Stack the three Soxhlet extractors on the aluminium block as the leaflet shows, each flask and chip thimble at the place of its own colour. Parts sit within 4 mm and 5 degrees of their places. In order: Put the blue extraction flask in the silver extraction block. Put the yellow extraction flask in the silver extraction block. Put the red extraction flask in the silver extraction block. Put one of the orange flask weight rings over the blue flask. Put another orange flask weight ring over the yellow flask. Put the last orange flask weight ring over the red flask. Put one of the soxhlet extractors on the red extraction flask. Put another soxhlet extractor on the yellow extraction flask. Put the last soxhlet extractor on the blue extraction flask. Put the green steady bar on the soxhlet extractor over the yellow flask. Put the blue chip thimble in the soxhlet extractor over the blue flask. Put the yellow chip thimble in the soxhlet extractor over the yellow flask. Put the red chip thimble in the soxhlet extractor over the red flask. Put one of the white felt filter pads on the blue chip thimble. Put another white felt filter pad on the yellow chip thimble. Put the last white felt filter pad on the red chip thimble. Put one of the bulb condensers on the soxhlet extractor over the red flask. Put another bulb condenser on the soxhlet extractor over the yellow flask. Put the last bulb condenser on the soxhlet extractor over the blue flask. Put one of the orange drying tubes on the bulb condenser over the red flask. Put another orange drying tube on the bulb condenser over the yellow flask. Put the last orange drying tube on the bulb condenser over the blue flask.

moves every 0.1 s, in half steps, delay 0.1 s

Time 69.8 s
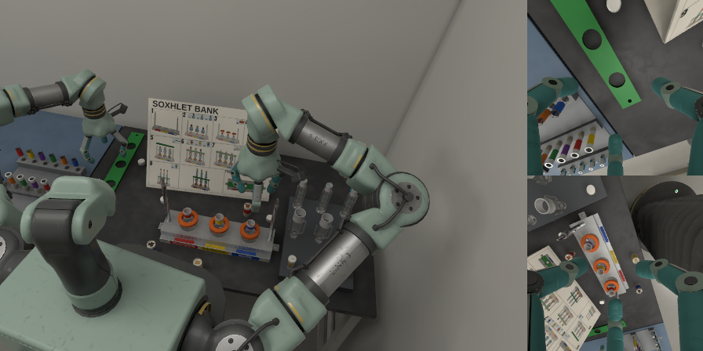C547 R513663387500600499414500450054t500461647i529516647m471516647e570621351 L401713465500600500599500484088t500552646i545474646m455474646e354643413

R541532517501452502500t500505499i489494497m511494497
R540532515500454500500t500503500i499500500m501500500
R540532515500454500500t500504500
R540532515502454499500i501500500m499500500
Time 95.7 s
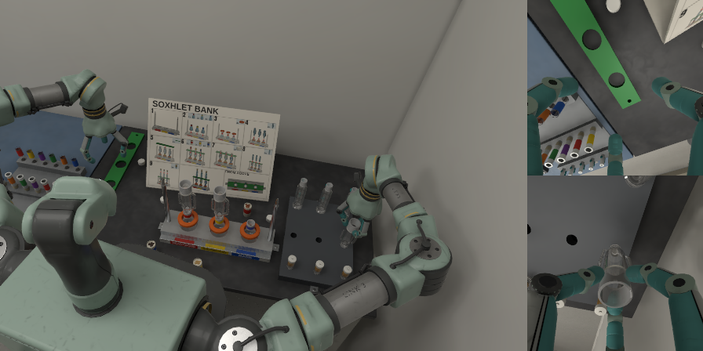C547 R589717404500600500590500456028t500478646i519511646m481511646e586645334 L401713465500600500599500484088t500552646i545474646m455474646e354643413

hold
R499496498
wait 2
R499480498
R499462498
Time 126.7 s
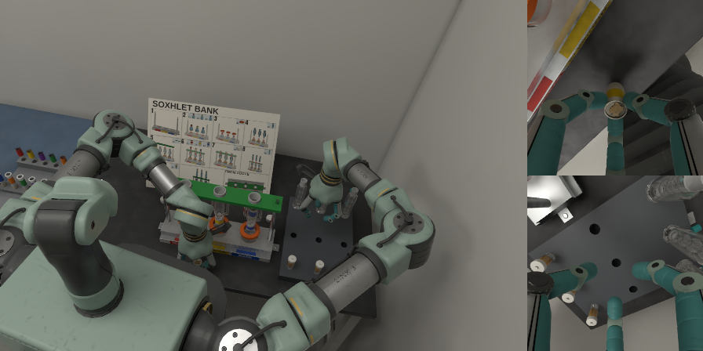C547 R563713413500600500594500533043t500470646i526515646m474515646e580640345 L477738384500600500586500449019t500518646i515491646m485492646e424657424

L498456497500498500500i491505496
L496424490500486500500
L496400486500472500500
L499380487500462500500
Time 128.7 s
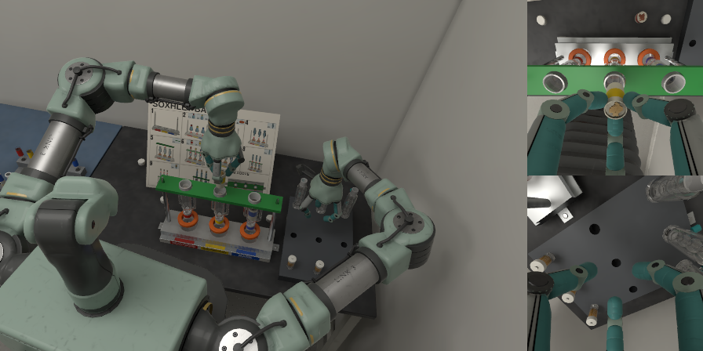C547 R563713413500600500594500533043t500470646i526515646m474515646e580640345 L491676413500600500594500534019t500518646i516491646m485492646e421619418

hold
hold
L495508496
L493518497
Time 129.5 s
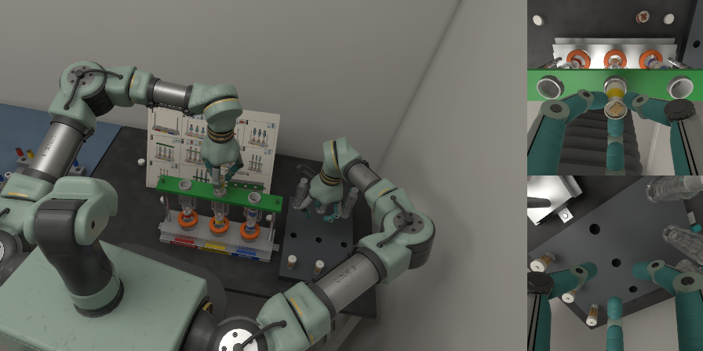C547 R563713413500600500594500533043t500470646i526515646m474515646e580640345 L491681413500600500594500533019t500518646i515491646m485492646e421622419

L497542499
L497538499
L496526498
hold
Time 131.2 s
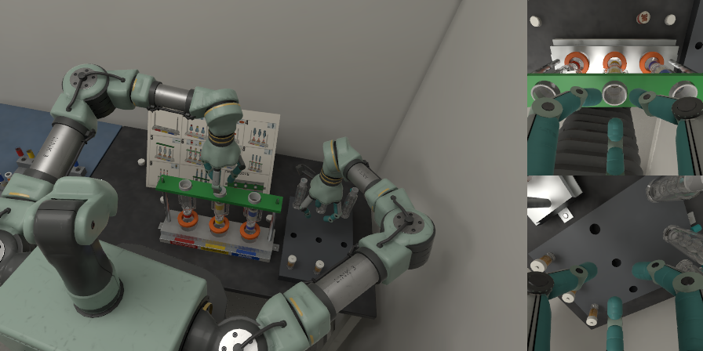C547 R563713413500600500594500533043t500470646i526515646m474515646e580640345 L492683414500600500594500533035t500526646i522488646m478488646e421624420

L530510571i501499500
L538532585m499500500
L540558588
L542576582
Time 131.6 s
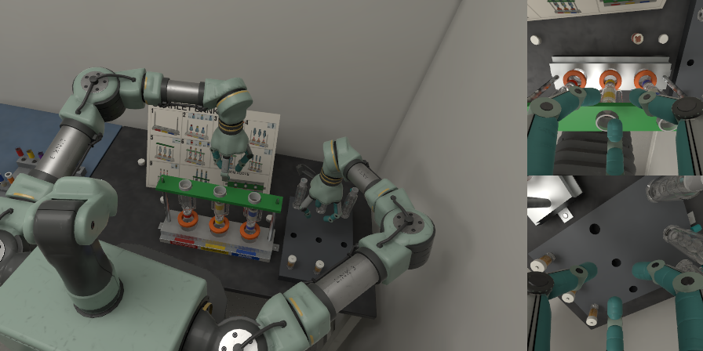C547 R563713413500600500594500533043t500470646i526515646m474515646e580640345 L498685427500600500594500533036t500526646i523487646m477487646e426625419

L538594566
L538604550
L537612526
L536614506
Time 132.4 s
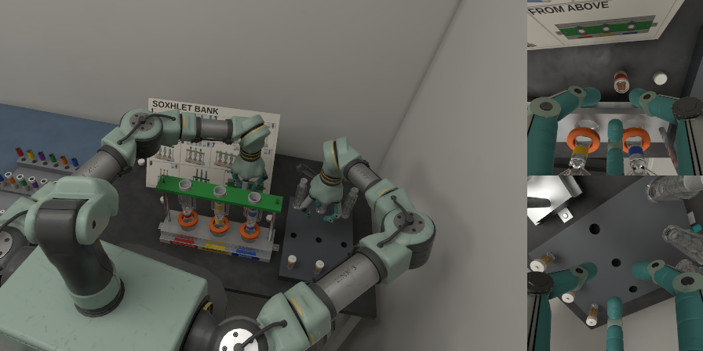C547 R563713413500600500594500533043t500470646i526515646m474515646e580640345 L511721437500600500594500533037t500526646i523487646m477487646e444649416

L505534490
hold
hold
L496496498500500500500
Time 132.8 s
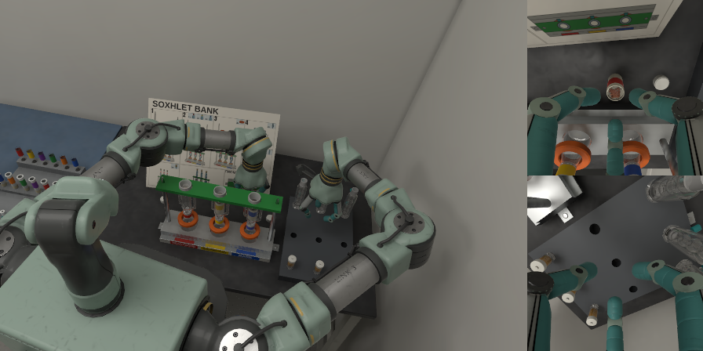C547 R563713413500600500594500533043t500470646i526515646m474515646e580640345 L513728435500600500594500533037t500526646i523487646m477487646e446655415

hold
L496498498
L498506497e504518495
L497518495
L497532495
L496540498
L496540498
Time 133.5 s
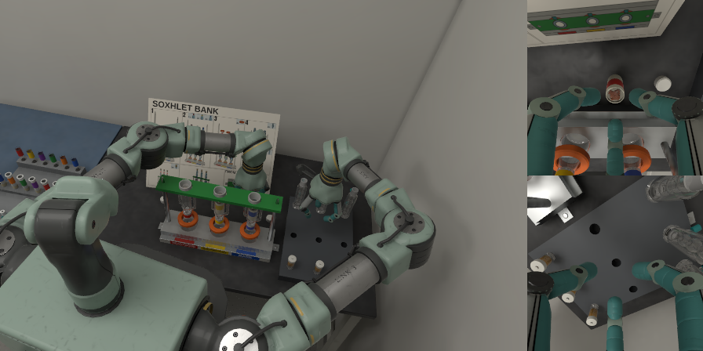C547 R563713413500600500594500533043t500470646i526515646m474515646e580640345 L513730435500600500594500533037t500526646i523487646m477487646e446657415

L496534498
L496520498
hold
hold
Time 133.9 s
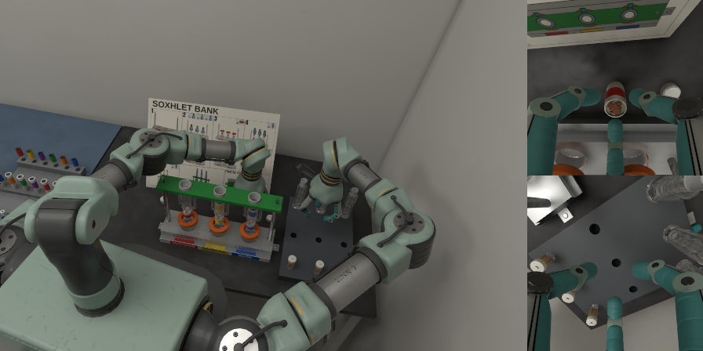C547 R563713413500600500594500533043t500470646i526515646m474515646e580640345 L513737435500600500594500533037t500526646i523487646m477487646e447662414

Lt500497500i497502500m503501500
Lt500489500i490506500m510505500
hold
Lt500497500i498501500m502501500
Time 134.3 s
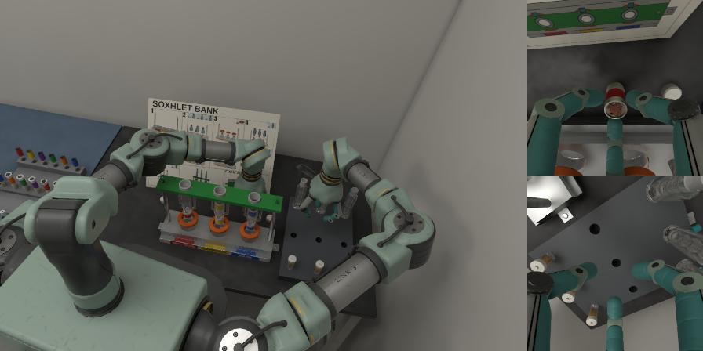C547 R563713413500600500594500533043t500470646i526515646m474515646e580640345 L513737435500600500594500533025t500519646i518490647m482489647e447662414

Lt500498498i495503497m504503497
Lt500494497i491505495m508505495
Lt500493497i490506495m510506495
Lt500493497
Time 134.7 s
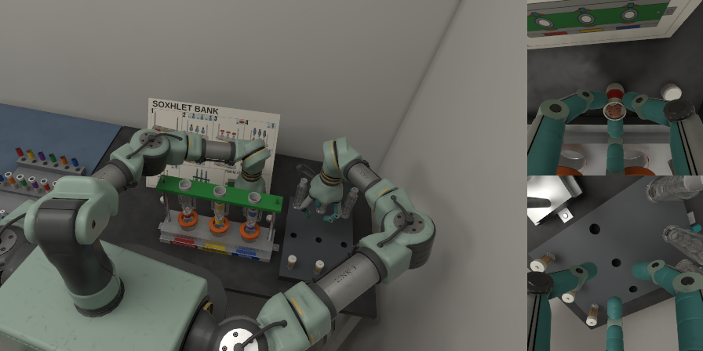C547 R563713413500600500594500533043t500470646i526515646m474515646e580640345 L513737435500600500594500533020t500517646i516491646m484491646e447662414

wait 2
L494480499
L493460500
L483430503
L474410507
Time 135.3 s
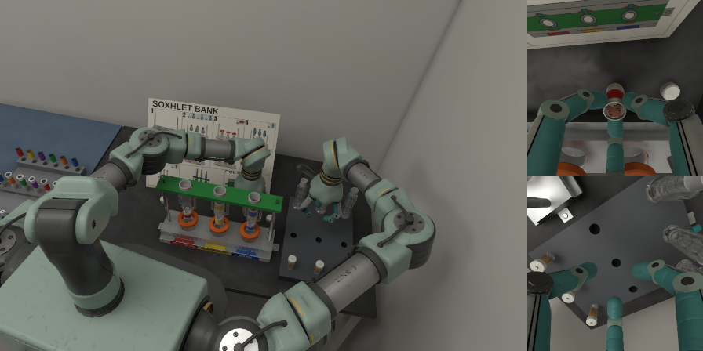C547 R563713413500600500594500533043t500470646i526515646m474515646e580640345 L513735435500600500594500533020t500517646i516491646m484491645e446660415

L462392512
L455384511
L449380508
L446378503
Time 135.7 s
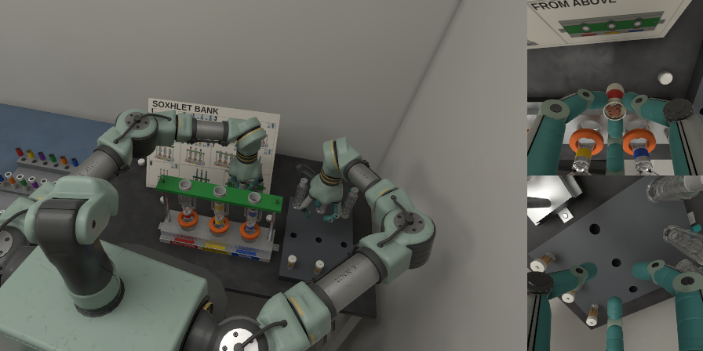C547 R563713413500600500594500533043t500470646i526515646m474515646e580640345 L508718437500600500594500533020t500517646i516491646m484491645e440648418

L443380495
L440382490
L435386479
L430392470
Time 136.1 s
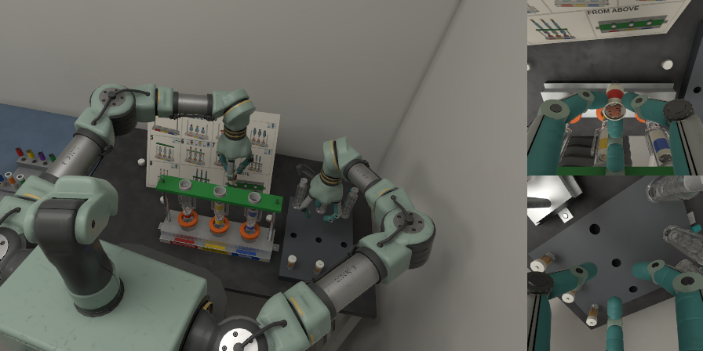C547 R563713413500600500594500533043t500470646i526515646m474515646e580640345 L498697437500600500594499533020t500517646i516491646m484491645e429634420

L424402458
L418412447
L412428437
L408446432e415474499
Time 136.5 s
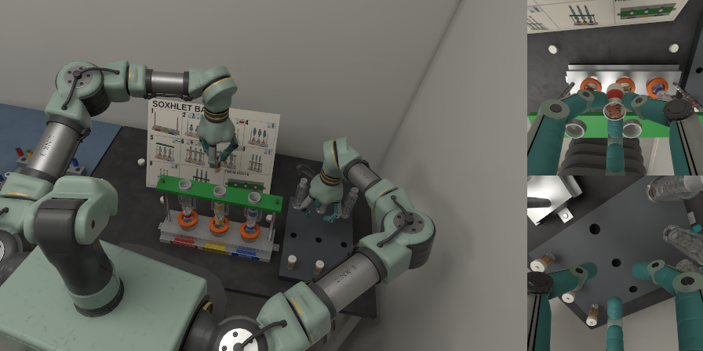C547 R563713413500600500594500533043t500470646i526515646m474515646e580640345 L486680431500600501594499533020t500517646i516491646m484491645e415622420

L415470435
L427492447
L448510462
L468520475
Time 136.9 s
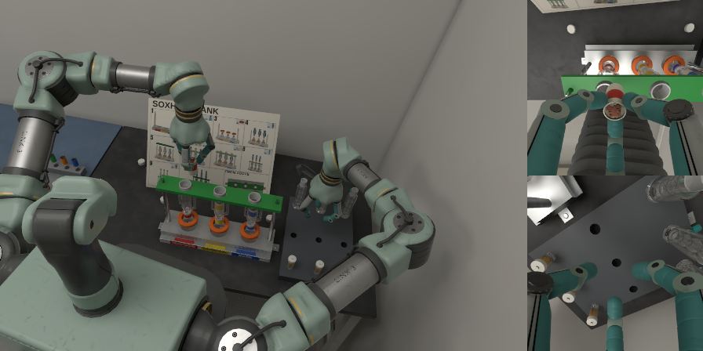C547 R563713413500600500594500533043t500470646i526515646m474515646e580640345 L471673420500600501594499533020t500517646i516491646m484491645e401618420

hold
L494508494
Lm509504496
hold
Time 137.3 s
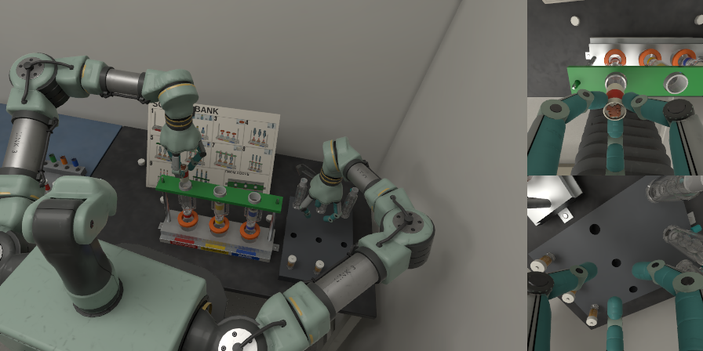C547 R563713413500600500594500533043t500470646i526515646m474515646e580640345 L467676417500600500594500533020t500517646i516491646m484491645e397620421

hold
L499508498
L499518498
L499526498
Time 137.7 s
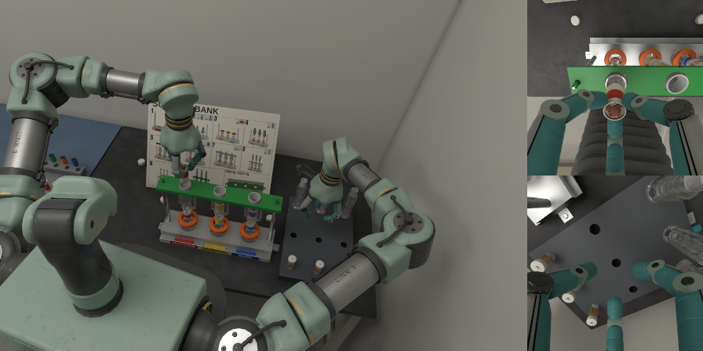C547 R563713413500600500594500533043t500470646i526515646m474515646e580640345 L467676417500600500594500534020t500517646i516491646m484491645e397620421

L499528498
L499534498
L499538498
L496540498
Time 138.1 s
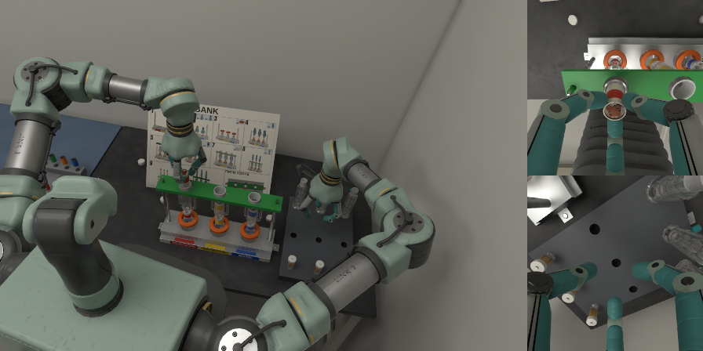C547 R563713413500600500594500533043t500470646i526515646m474515646e580640345 L468682417500600500594500533020t500517646i516491646m484491645e397623422

L496536498
L497524499
hold
hold
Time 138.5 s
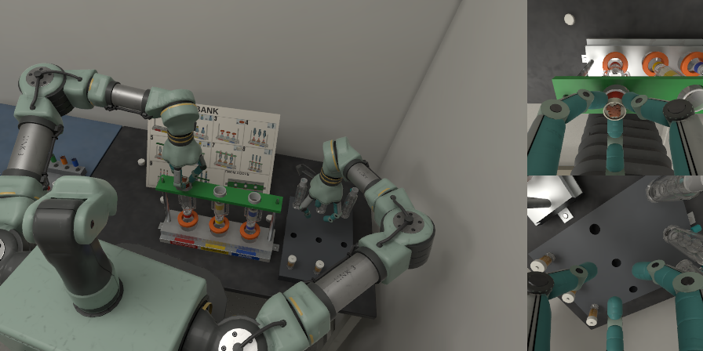C547 R563713413500600500594500533043t500470646i526515646m474515646e580640345 L468689417500600500594500533020t500517646i516491646m484491645e397628423

hold
hold
R486488508 Lt500497499i495503498m504502499
R473480521 L498496497t500499500i499500500m501500500
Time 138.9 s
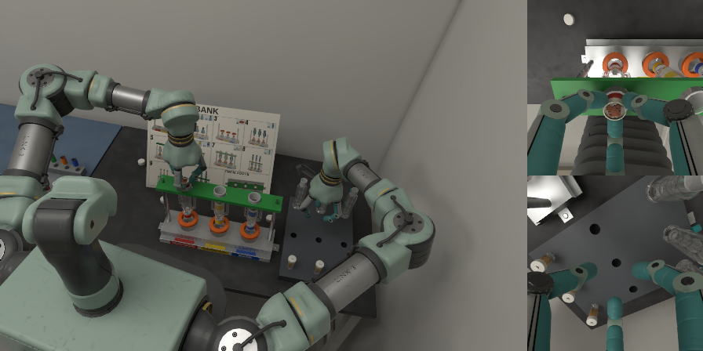C547 R563713413500600500594500533043t500470646i526515646m474515646e580640345 L468689417500600500594500533019t500517646i516491646m484491645e397628423

R449468543 Lt500502500i501499500m499499500
R433468558 L496494498t500503500i502499500m498499500
R420476561 L497482499t500504500i503498500m497498500
R419492555 L497468499t500499500i500500499m500500499
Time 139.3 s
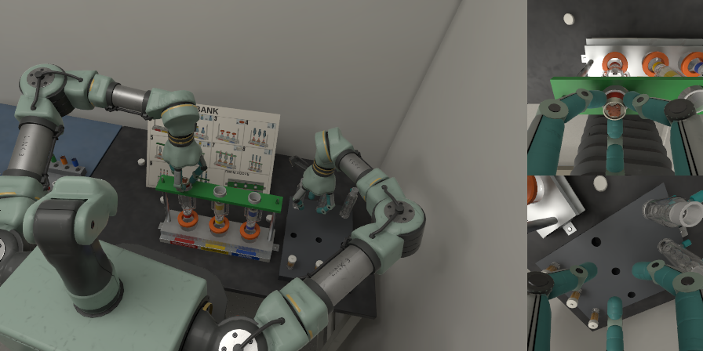C547 R556709419500600500594500533043t500470646i526515646m474515646e575638351 L468689417500600500594500533023t500519646i517490646m483490646e397628423

R421516544 L496460500500498500500t500508500i507496500m493496500
R425540535 L492462503500496500500t500508500i507496500
R428570524 L490472506500490500500
R429590514 L489482509500484500500t500504501m497498501
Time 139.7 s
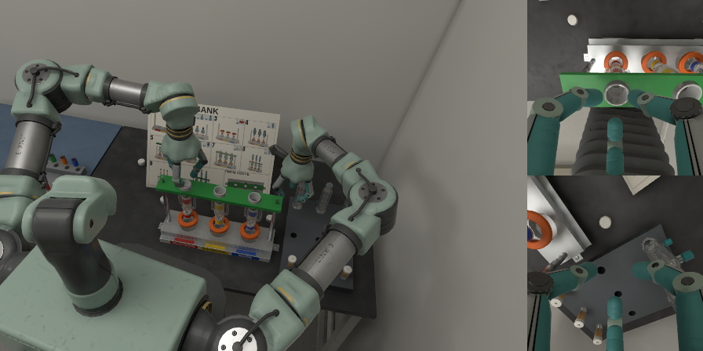C547 R542711428500600500594500533043t500470646i526515646m474515646e566640362 L467683418500600500594500534036t500526646i523487646m478487646e397624422

R436598507 L489488512500478500500m498499501
R449594501 L488490515500474500500t500501500i501499500
R468578498e480564517 L484490517500470500500e497502499
R483560496 L481492519500466500500
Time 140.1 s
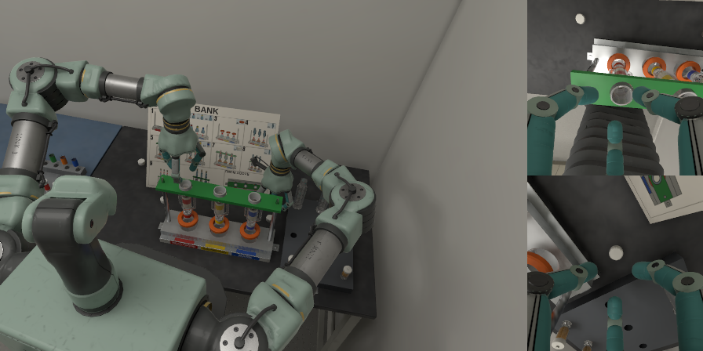C547 R531727430500600500594500533043t500470646i526515646m474515646e561650368 L465681420500600500589500545043t500530647i526486646m475485647e395623422

R495534496 L476494522500462500500
R500514496 L474496526500458500500
L473498529500454500500
R499498498 L473500529501454502500
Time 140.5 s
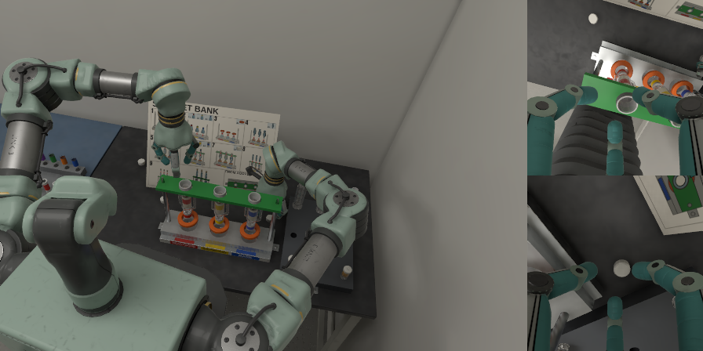C547 R529735430500600500594500533043t500470646i526515646m474515646e560656369 L462680424500600500577500564044t500530646i526485646m474485647e391624421

L473502529501454502500
L473504529500454500500
L475506527500452500500
L475506527500452500500
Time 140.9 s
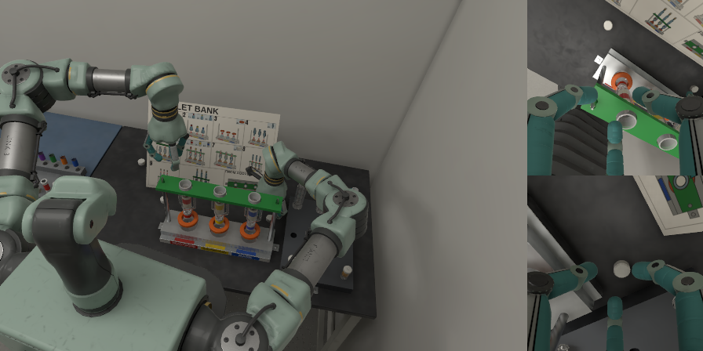C547 R529736430500600500594500533043t500470646i526515646m474515646e560656369 L457681430500600500556500583044t500530646i526485646m474485647e387625421

L474508526501454502500
L475512525500454500500
L475514525500454500500
L478516525502454499500
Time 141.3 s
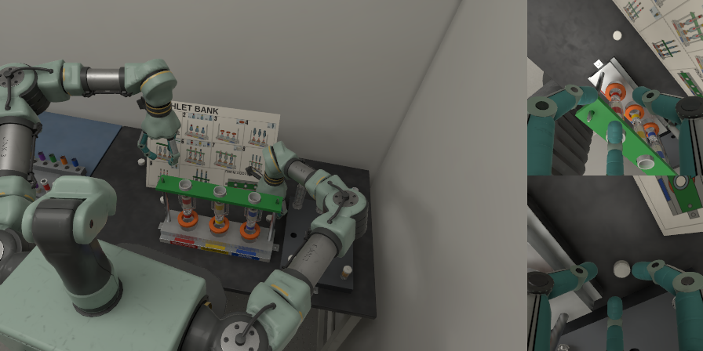C547 R529736430500600500594500533043t500470646i526515646m474515646e560656369 L452682435500600499530501595044t500530646i526485646m474485647e383628421

L478518525503454501500
L479520523500452500500
L479520523500452500500
L479522523500452500500
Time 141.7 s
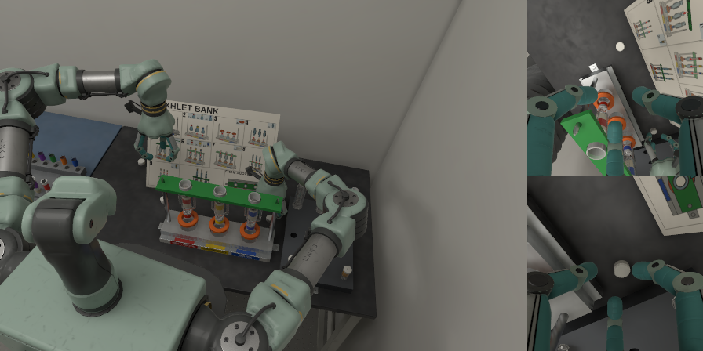C547 R529735430500600500594500533043t500470646i526515646m474515646e560656369 L448686440500600500502500600044t500530646i526485646m474485647e380631422

L479524520500454500500
L479524520500454500500
L479522520500454500500
L481524519501454502500
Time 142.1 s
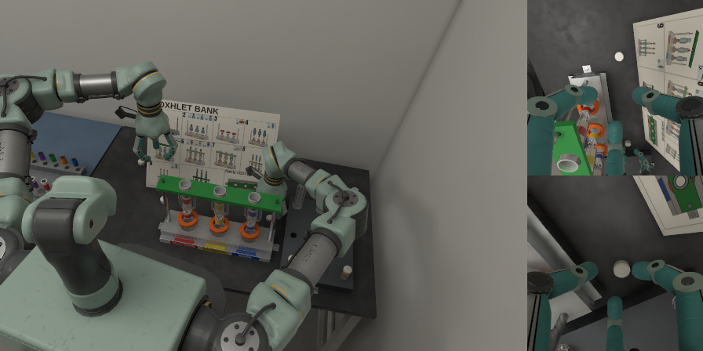C547 R529735430500600500594500533043t500470646i526515646m474515646e560656369 L445690444500600500473501596044t500530646i526485646m474485647e378635422

L481526519501454502500
L483526518500454500500
L483526518500454500500
L486526516500458500500
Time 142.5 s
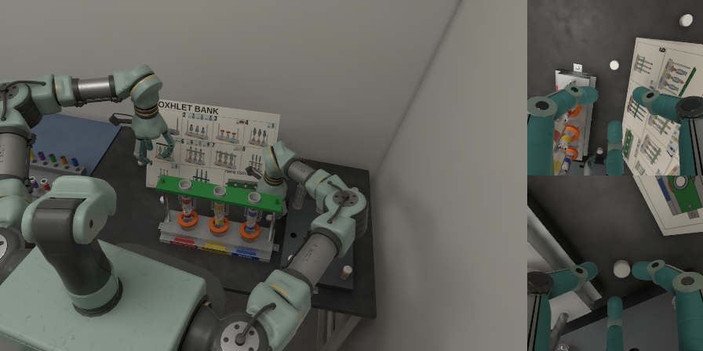C547 R529735430500600500594500533043t500470646i526515646m474515646e560656369 L441695447500600499447500585044t500530646i526485646m474485647e376639422

L489526512500462500500
L491524508500466500500
L492528505500476500500
L493532504503486501500
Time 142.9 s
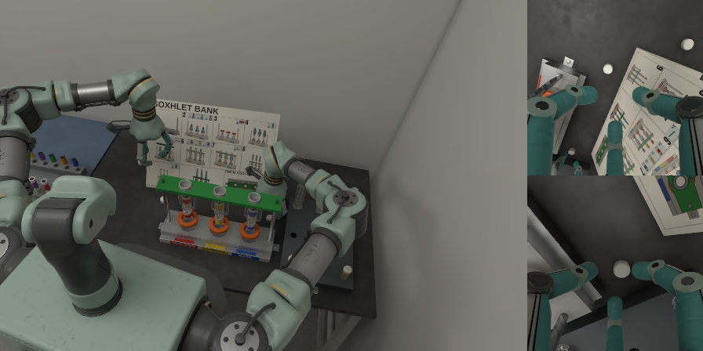C547 R529735430500600500594500533043t500470646i526515646m474515646e560656369 L439700450500600499428501570044t500530646i526485646m474485647e374643422

L496524500500494500500
hold
L501500497
L501498497
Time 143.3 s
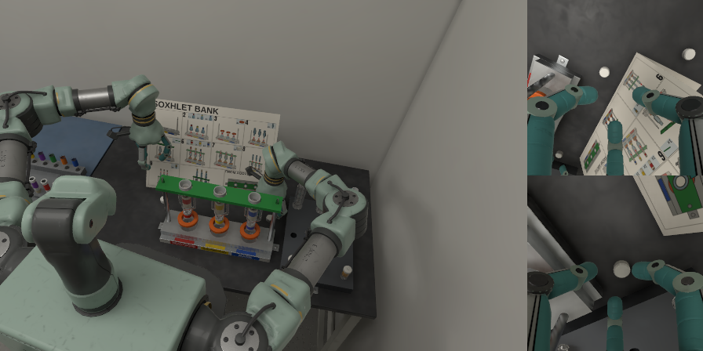C547 R529735430500600500594500533043t500470646i526515646m474515646e560656369 L438705451500600499424501565044t500530646i526485646m474485647e374646422

hold
hold
hold
L502498496
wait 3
R500506496 L501496497
R500518493
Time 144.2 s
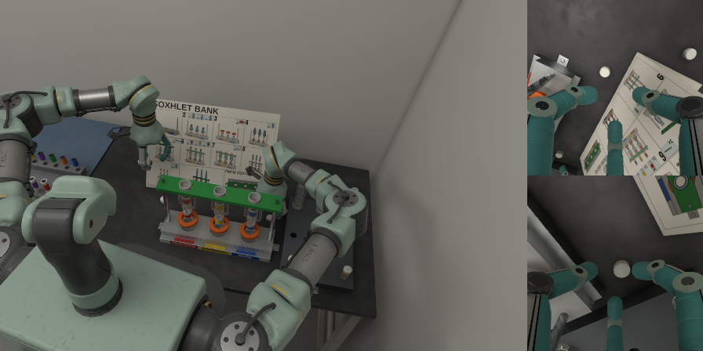C547 R529735430500600500594500533043t500470646i526515646m474515646e560656369 L438705451500600499424501565044t500530646i526485646m474485647e374646422

R500534493
R501542494
R501542497
R499534498
